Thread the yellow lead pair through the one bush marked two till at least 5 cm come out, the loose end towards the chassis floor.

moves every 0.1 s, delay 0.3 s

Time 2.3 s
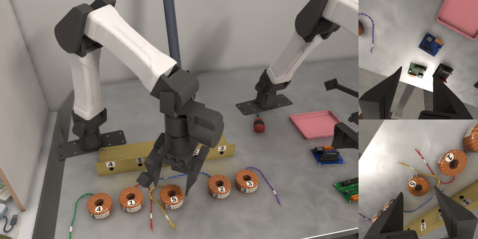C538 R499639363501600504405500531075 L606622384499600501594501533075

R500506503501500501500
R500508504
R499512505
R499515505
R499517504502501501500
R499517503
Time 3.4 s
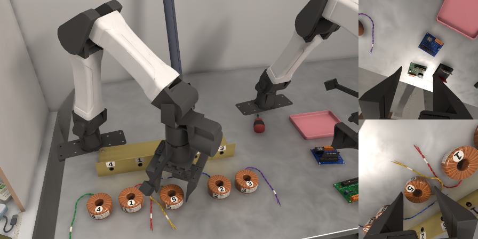C538 R500647364501600505405500530075 L606622384499600501594501533075

R499504503501500501479
hold
hold
hold
hold
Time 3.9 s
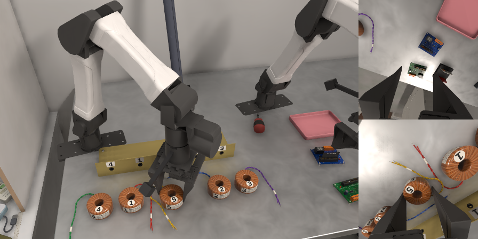C538 R499648364501600505405500530062 L606622384499600501594501533075

R500503503502500500494
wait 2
R501497503501502500500
R503492503501506500500
R505489504501514500500
R510488504500521500500
R514489505499524499500
R517492507499522499500
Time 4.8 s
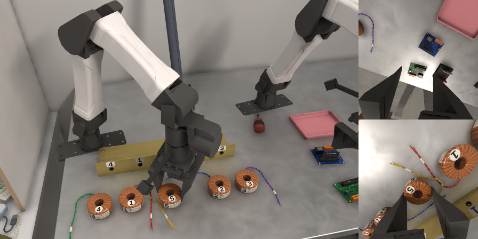C538 R498647365499600506407497536059 L606622384499600501594501533075

R518497509499514499500
R517501509
R511504507
R505505504499501500500
R501503501
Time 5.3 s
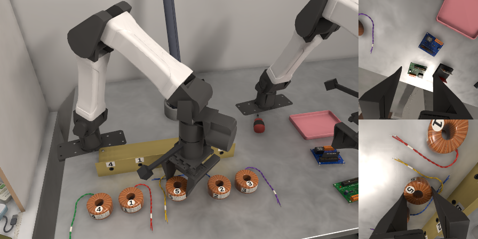C538 R504646370500600507423496563059 L606622384499600501594501533075

R500503501499500500513
hold
R499503501500500501500
hold
R499501500
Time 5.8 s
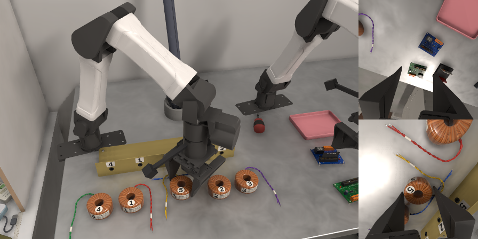C538 R506648371501600506423497564072 L606622384499600501594501533075

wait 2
R500493500499500500500
R501484499499500499500
R500476498499498498500
R499471497498495497500
R492477497497486495500
R486486497496477492487
R479495497495469491500
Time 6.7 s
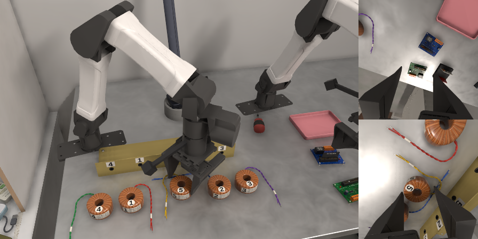C538 R505645371500600506423496564072 L606622384499600501594501533075

R477500498495467491473
R481506500496472492500
R487510501497479494473
R493513502499489497500
R495514502501496500500
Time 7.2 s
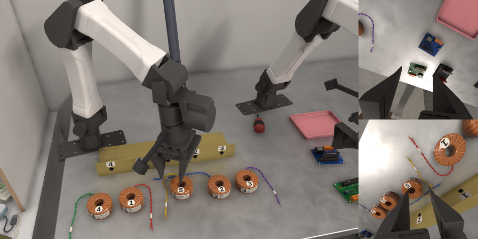C538 R498639370510599502405509528039 L606622384499600501594501533075

R498509501501499500500
hold
R498504501
hold
hold
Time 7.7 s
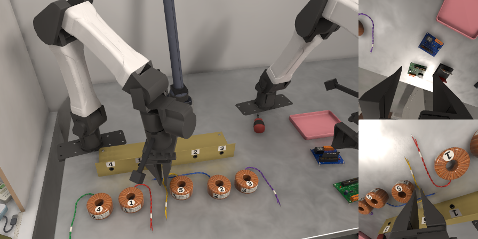C538 R495643370515599502402514510012 L606622384499600501594501533075

R501506501501500500500
R502510502
R503515502
R503518502
R503517502
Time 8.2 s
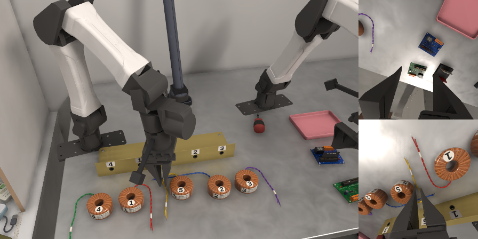C538 R494644370515599502401514509012 L606622384499600501594501533075

R501515503
R501512503
R501510503
R500510503502500500488
R500510503
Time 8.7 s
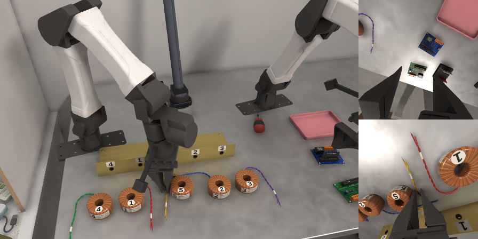C538 R496650370514599502401514510012 L606622384499600501594501533075

hold
hold
hold
hold
R498499502501501501500 L495501499500500501500
